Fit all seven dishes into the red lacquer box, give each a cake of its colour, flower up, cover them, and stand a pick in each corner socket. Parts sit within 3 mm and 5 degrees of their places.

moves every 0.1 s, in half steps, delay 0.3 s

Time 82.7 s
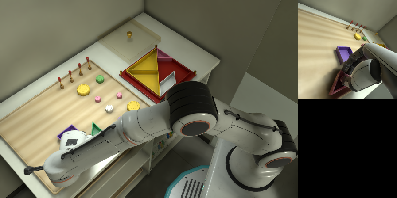C555 R444755363498600505494494600013t521550677i534583678m509584678r486557594l470555585e533629337

hold
R502498503
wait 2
Rt500501500i500498500m500499500
Rt500505500i500494500m500496500
hold
Rt500505500i499494500m500495500
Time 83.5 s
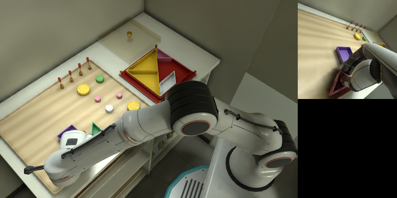C555 R443755363498600505494495600013t521550677i534583678m509584678r486557594l470555585e533629337

Rt500505500i499495500m500495500
Rt500502500m500495500
Rt500499500i500499499m500495500
Rt501509497i499494498m500497498r500500499l500500499
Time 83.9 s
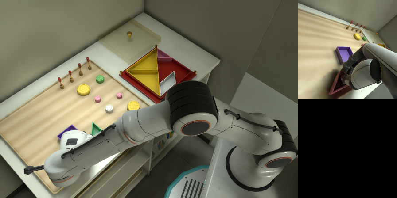C555 R443755363498600505494495600001t522555677i534577679m509578678r486557594l470555585e533629337

Rt502522492i498489496m499493496r500500496l501500497
Rt503532487i496485494m499489493l501501496
Rt503531487i496485493m499488493r500500496l501501496
Rt504531487i496484493m499487493r500500496l501501496
Rr500500496
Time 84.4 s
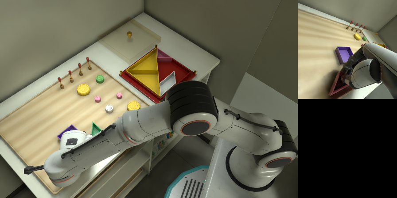C555 R443755363498600505494495600000t521556676i534574678m508576678r486557591l470555583e533629337

Rr500501496l500501497
Rr500501496l500501497
hold
R503480501r499501496l500501497
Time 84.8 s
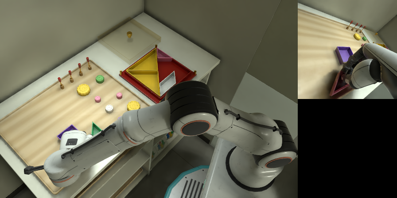C555 R444755363498600505494495600000t521557676i534574678m508576677r486557587l470556579e533629337

R503458501
R502432503
R506416505r500502498l500501498
R516406520
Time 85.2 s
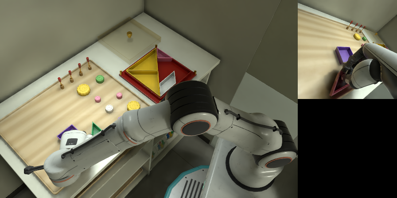C555 R444754363499600505494494600000t521557676i534574678m508576677r486558582l470558575e533628337

R530410536
R545428554
R558448569
R566470581
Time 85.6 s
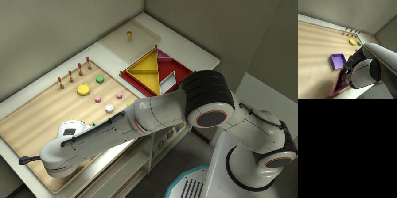C555 R446734366498600506494494600000t521557676i534574678m508576677r486560579l469559572e544617340

R568486584
R571496585
R571498585
R570498583
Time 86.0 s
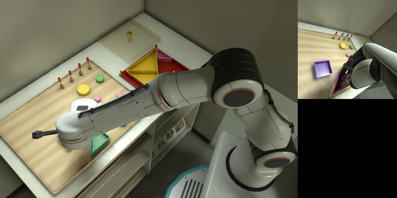C555 R456725380498600505494495600000t521557676i534574678m508576677r486560579l469559572e554610345

R569498586
R569498586
R571498585502502499500
R570498583
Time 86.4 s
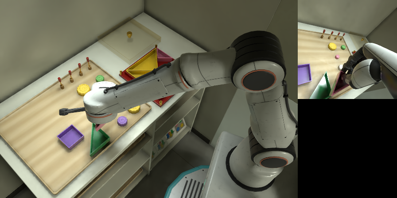C555 R471725398498600505494495600000t521557676i534574678m508576677r486560579l469559572e564604351

R571498585
R569496586
R568498584
R568498584
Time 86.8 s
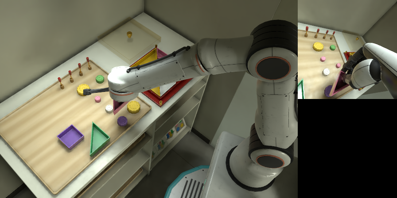C555 R488725419499600504494495600000t521557676i534574678m508576677r486560579l469559572e575601356

R568498584
R568496584
R569498586
R569498586503502501500
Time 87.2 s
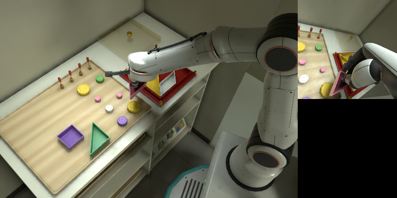C555 R501725436499600504494496600000t521557676i534574678m508576677r486560579l469559572e579600359

R569500586
R567510583
R565522579
R554544567
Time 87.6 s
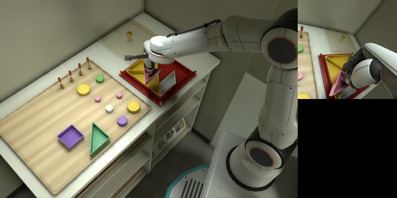C555 R515725454499600504494496600000t521557676i534574678m508576677r486560579l469559572e583599363

R542566554
R526570533
R510556515
R501532502
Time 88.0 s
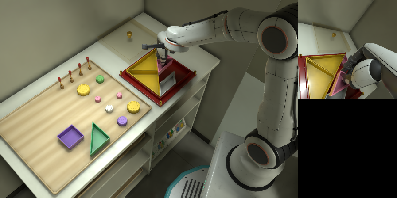C555 R529731471499600504494496600000t521557676i534574678m508576677r486560579l469559572e583602371

R499512498
hold
hold
hold
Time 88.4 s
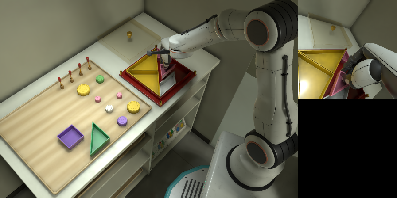C555 R533743476499600504495496600000t521557676i534574678m508576677r486560579l469559572e579606380

hold
hold
hold
R501498497
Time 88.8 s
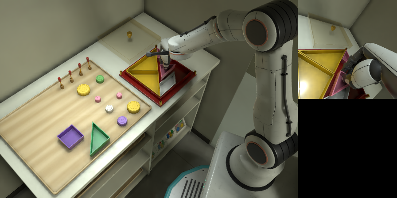C555 R532744476499600505495495600000t521557676i534574678m508576677r486560579l469559572e579606380

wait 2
R499506498497504499500
R499514498493508500500
R499522498494506502500
R501524497498504501500
R501526497
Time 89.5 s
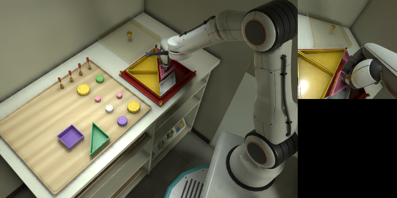C555 R532745476499600504497496600000t521557676i534574678m508576677r486560579l469559572e579606381

R499526498
R502522499
R502514499500500500500
hold
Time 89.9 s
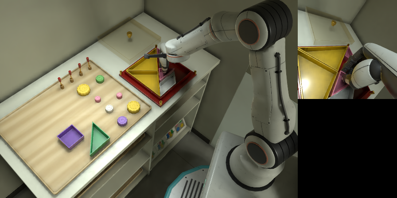C555 R532751476499600502500498600000t521557676i534574678m508576677r486560579l469559572e576609384

hold
hold
hold
Rt502516495i498492497m500494497
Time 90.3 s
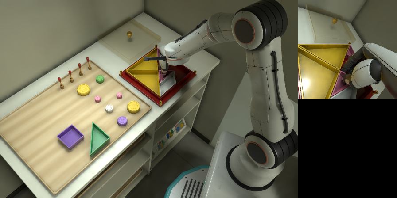C555 R532754476499600502500498600000t521557676i534574678m508576677r486560579l469559572e575610386

R502500499t499500500i500499500m500499500
Rt500499500i500501500m500501500
Rt500499500i500502500m500502500
R501500497t500499499i500502499m500502499
Rt500498500i500503500m500503500
Rt500494499i500509500m500505500r500500504l501498504
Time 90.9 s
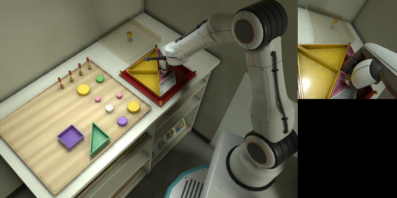C555 R532753476499600502500498600001t521554677i534575678m508577678r486560579l469559572e575610386

Rt500496500i500507500r500498505l500498504
Ri500504500r500497510l501497508
Rr500498507l500499505
R501484497r500500505l500500504
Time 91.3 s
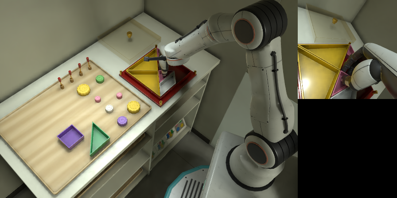C555 R532754476499600502500498600012t521550676i534583678m508582677r486559583l469558575e575611386

R498462497r500500503l500500502
R482450481500504500500r500500503l501500502
R454458454497512499500r500500503l501500502
R433472435497516499500l501500502
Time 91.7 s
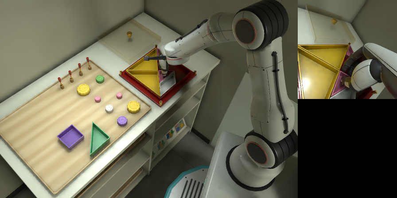C555 R532750475499600502500498600013t521549676i534584678m508583677r486557590l469556581e576609384

R421486425499518498500
R422496423499518498500l500499501
R420500424497518499500l500499501
R421500425497518499500
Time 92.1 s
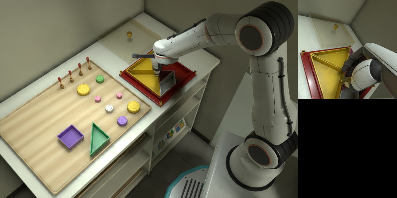C555 R519743463499600502511498599013t521549676i534584678m508583677r486557593l470556584e572607376

R420500424497518499500
R419500422496518501500
R420502424496518501500
R421502425497518499500
